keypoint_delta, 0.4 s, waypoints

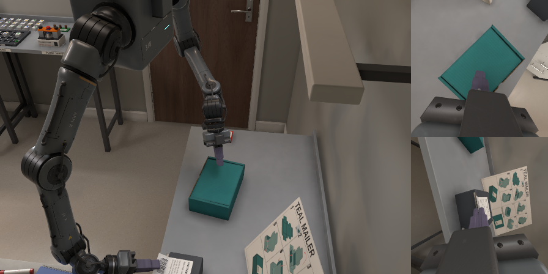R -150 1080 670, 91 34 25, 36 -93 -7, 0. L 59 1028 1079, 14 88 -45, -96 0 -29, 0. Base. Camera 1169, 0 64 77, 100 0 0

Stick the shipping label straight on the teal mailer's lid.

R502461506500500500500500500 L500500500 B500500500
